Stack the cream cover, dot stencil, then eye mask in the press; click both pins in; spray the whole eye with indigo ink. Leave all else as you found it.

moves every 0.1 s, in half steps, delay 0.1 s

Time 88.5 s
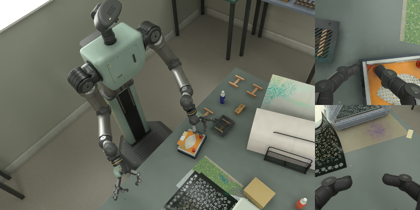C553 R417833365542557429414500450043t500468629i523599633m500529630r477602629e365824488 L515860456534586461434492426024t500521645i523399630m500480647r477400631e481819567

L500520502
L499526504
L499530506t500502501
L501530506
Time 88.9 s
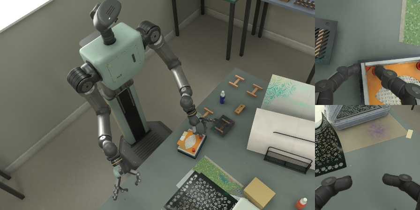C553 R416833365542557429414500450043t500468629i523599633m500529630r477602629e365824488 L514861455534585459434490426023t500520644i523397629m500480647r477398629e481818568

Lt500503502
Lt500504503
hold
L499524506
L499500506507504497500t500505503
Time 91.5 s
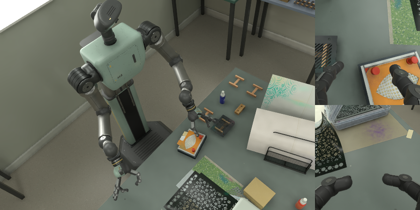C553 R417833365542557429414500449043t500468629i523599633m500529630r477602629e365824488 L514852456535580451423494436091t500554651i523416642m500445651r477416642e484817573

Lt500513496
Lm500494499
L498494502498502500500t500502499i500503501m500502500r500503501
L498466502491506496500t500496499i500506500m500507500r500506500
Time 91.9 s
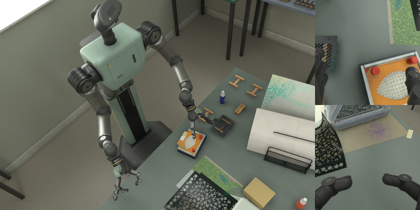C553 R417833365542557429414500449043t500468629i523599633m500529630r477602629e365824488 L514852456535580451423494436126t500575646i523425646m500427646r477426646e484817573

L499434506482512490500t500491499i500509500m500510500r500509500e507488534
L508424528476516487500t500490499i500511500m500510500r500510500e509476563
L519428551474518488500t500490499i500511500m500510500r500510500e509462590
L531446574476516489500t500492500i500511500m500511500r500511500e508442610
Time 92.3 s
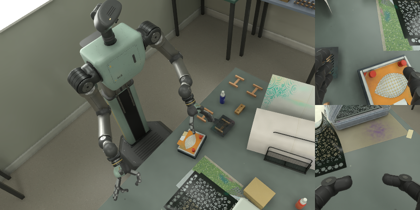C553 R417833365542557429414500449043t500468629i523599633m500529630r477602629e365824488 L515841458535571439418492443113t500567645i523435647m500437647r477435647e485814581

L539466591480514489500t500493500i500511500m500511500r500511500
L542480597481514492500t500493500i500511500m500511500r500511500
L542488597483512492500t500493500i500512500m500511500r500511500
L542490597483510492500t500493500i500512500m500511500r500512500
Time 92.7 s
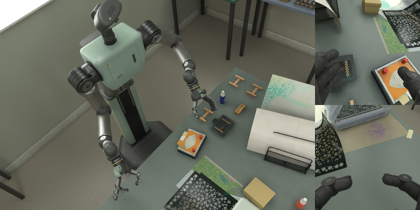C553 R417833365542557429414500449043t500468629i523599633m500529630r477602629e365824488 L524832476532558425412490454092t500559645i523448647m500449647r477448647e486799607

L542494597483510492500t500492500i500512500m500512500r500512500
L544498598485510493500t500491500i500505500m500505500r500511500
L544500598485510493500t500490500i500505500m500505500r500505500
L542502595485510493500t500490500i500504500m500504500r500504500
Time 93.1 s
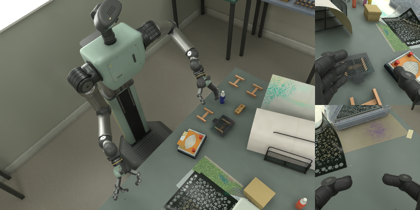C553 R417833365542557429414500449043t500468629i523599633m500529630r477602629e365824488 L534831498529546416408490463072t500551645i523461647m500462647r477461647e479783624

L542504595485510493500t500490500e467480521
L544506598485510493500t500501500i500501500m500501500r500501500e471496510
L542510595483510492500t500498500i500504500m500503500r500503500e489496506
L542520595479512491500i500501500m500501500r500501500e512494501
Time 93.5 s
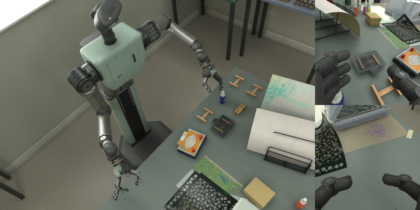C553 R417833365542557429414500449043t500468629i523599633m500529630r477602629e365824488 L544832519525535410405492471060t500542646i523464647m500465647r477464647e472778629

L542532587478514489500t500496500
L532556567476516489500t500495500m500499500
L520576541474516488500
L510574521478514489500t500498500i500501500m500501500r500501500
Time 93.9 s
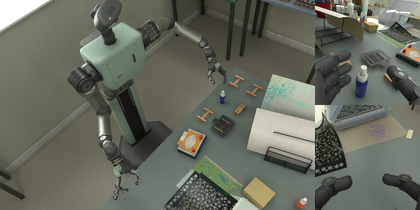C553 R417833365542557429414500449043t500468629i523599633m500529630r477602629e365824488 L553841538516518403402495483057t500540646i523465647m500466647r477466647e478779626

L503560507484510490500t500498500i500499500m500500499r500499500
L500532502i500499500
L498508502498502498500i500499500m500499500
L496498501t500499499i500501500
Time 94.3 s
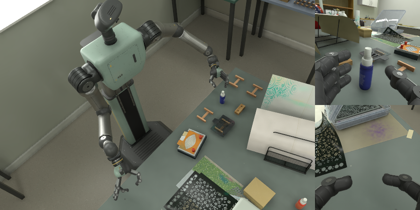C553 R417833365542557429414500449043t500468629i523599633m500529630r477602629e365824488 L555854540509505401400500491055t500538646i523465647m500466646r477465647e489787616

Li500501500
hold
hold
hold
L497496497
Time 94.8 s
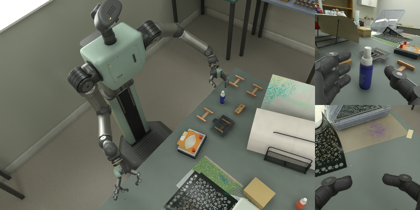C553 R417833365542557429414500449043t500468629i523599633m500529630r477602629e365824488 L554854540509505400400501491055t500537645i523465647m500465647r477465647e490787616

hold
L498498500
hold
hold
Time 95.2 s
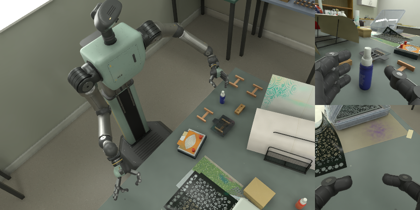C553 R417833365542557429414500449043t500468629i523599633m500529630r477602629e365824488 L554854540509505401400501491055t500537645i523465647m500465647r477465647e490787616

L500524480506500501500
L506550456510498502500
L509554442510498502500
L507548440508500500500
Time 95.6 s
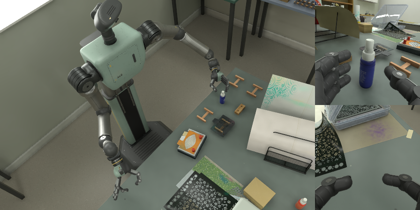C553 R417833365542557429414500450043t500468629i523599633m500529630r477602629e365824488 L555861533509509401400500491055t500537645i523465647m500465647r477465647e492790612

L503532451
L501516467502500500500
L499506485
hold
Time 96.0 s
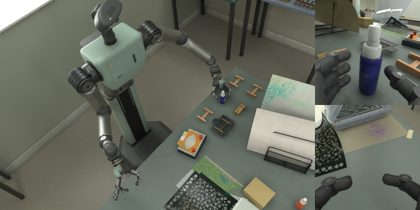C553 R417833365542557429414500449043t500468629i523599633m500529630r477602629e365824488 L557867524509512401400500491055t500537645i523465647m500465647r477465647e495795605

L496498499
Lt500499500i500502500m500502500r500502500
Lt500495500i500505500m500505500r500505500
Lt500492500i500509500m500509500r500509500
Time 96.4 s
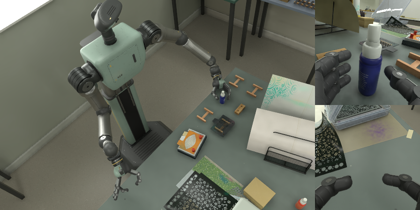C553 R417833365542557429414500449043t500468629i523599633m500529630r477602629e365824488 L556868524509512401400500491054t500537645i523466647m500465647r477465647e495795604

Lt500489500i500511500m500511500r500511500
Lt500488500i500512500m500512500r500512500
Lt500488500i500505500m500511500r500506500
Lt500495500i500505500m500505500r500506500
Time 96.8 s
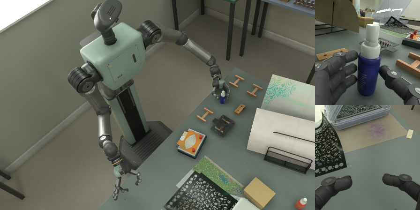C553 R417833365542557429414500449043t500468629i523599633m500529630r477602629e365824488 L556868524509512401400500491032t500527645i523477647m500477647r477477647e495795604

Lt500496499i500503499m500502499r500503499
Lt500486495i500509497m500508497r500509497
Lt500476489i500513495m500513495r500513495
Lt500473488i500514495m500514495r500514495
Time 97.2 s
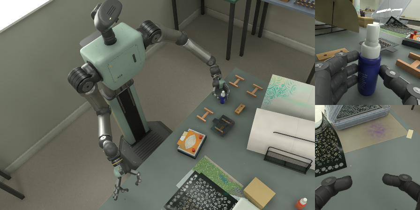C553 R417833365542557429414500449043t500468629i523599633m500529630r477602629e365824488 L556868524509512401400500491029t500525645i523479646m500479647r477479647e495795604

Lt500473488i500515495m500514495r500514495
hold
Lt500474489
hold
R502500502500498500500t500499500m500502500 L498492500
R527506516500488498500t500496503m500505503 L493466494505500497500
R555510530501478496500t500492508m500508508 L485438484510500494500
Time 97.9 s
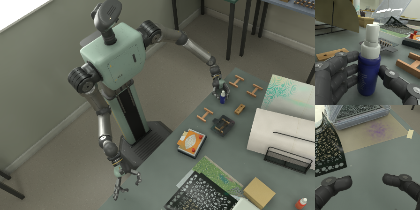C553 R417833365542557429414500449043t500468629i523599633m500530630r477602629e365824488 L556867524509512401400500491028t500525645i523479646m500479646r477479647e495795605

R564510535501470494500t500489512m500509511 L470434469519500488500e468456563
R566510535500464492500t500490513m500507512 L459442454526498483500
R561510532500464490500t500489509m500511509 L455454445529498480500
R557508531501464488500t500490505m500512505 L453464443531500478500
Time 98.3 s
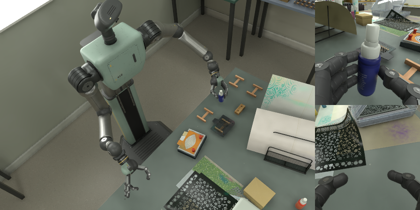C553 R432835373558555440427503432064t500458640i523599633m500540641r477602629e366824486 L551855518511525404401509491028t500525645i523479646m500479646r477479647e488786617

R553506528499462485500t500489502m500513502 L450472440531500480500
R551504528499462485500t500489500m500512500 L448480439531500480500
R549502527499464487500t500487500m500512500 L448484437531498480500e511494498
R550502525499464485500t500487499m500512500 L446488437531498480500e517504487
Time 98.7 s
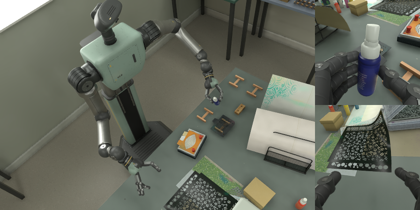C553 R445837380577548458449508415092t500445645i523599633m500554647r477602629e364824478 L541849505517545412404526494028t500525645i523479646m500479646r477479647e487781621

R550504525499464485500t500489500m500512500 L446492437531498478500
R550504523497464485500t500488500m500511500 L447494435531498478500
R548504523497464487500t500492501m500508500 L447496435531498480500
R550504525499464487500t500496501e497490432 L445498435531498480500
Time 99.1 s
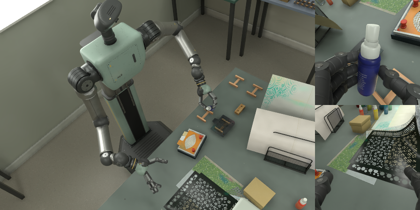C553 R457838386590539481475511404120t500432645i523599633m500569646r477602629e364824467 L530848491527561425409541501028t500525645i523479646m500479646r477479647e490786617

R550508525499464485500t500496499m500502500e492486426 L447498435531498478500
R548510525499466487500t500497499e496482423 L448496437531498480500
R540510521498470489500e501480431 L454494447526500483500
R533510518498476491500e511480441 L465496455522500484500e522532429
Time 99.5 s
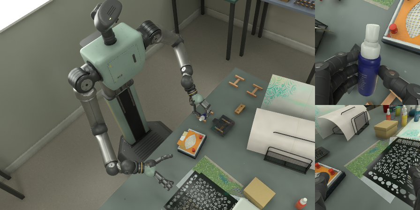C553 R469840392595529508505510401126t500425645i523599632m500574646r477602629e363820448 L517847475539572443417554512028t500525645i523479646m500479646r477479647e489805597

R529508517500478492500e516478448 L470496461519498486500
R529508517499480494500e516478448 L471496465517498489500
R526512512499482494500e515478452 L473498472514498491500
R524512513499484494500i500504496e516478454 L477498476514498491500
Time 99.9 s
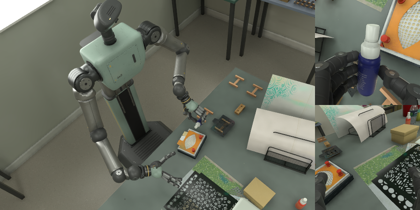C553 R475842396595524522520509402126t500424645i523599632m500574646r477602629e365816440 L511847467545576452422559520028t500525645i523479646m500479646r477479647e500805583

R524510513499484496500e520474457 L477498476514500493500
R526512520497482495500e529470453 L472496471516500491500
R544516540498478491500e548462449 L462496461523498487500
R556520553500478492500e566464459 L458492450529498482500
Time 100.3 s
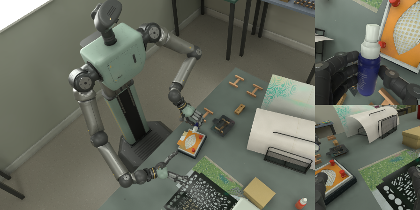C553 R481845399592520534533507406126t500424645i523599632m500574646r477602629e370811430 L506847462550578462425561526028t500525645i523479646m500479646r477479647e517796563

R547514555499486496500 L456494447528498484500
R532502550 L464494459523498487500
R514496532 L477492483512500492500
R501494513
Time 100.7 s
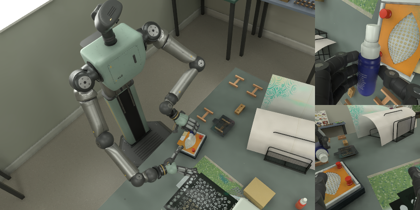C553 R492848411588517544544505410126t500424645i523599633m500574646r477602629e379809428 L498846452561576479434564539028t500525645i523479646m500479646r477479647e516794535

L500498502
hold
hold
R515494507
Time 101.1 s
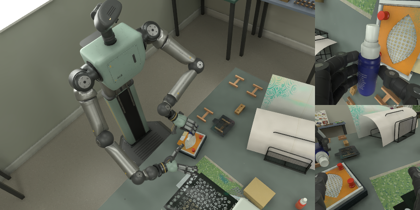C553 R492848411588517543543505410126t500424645i523599633m500574646r477602629e378809428 L498846452561576479434564539028t500525645i523479646m500479646r477479647e516794535

R527492516
R528492521
R522494521
R514494519 L496496499
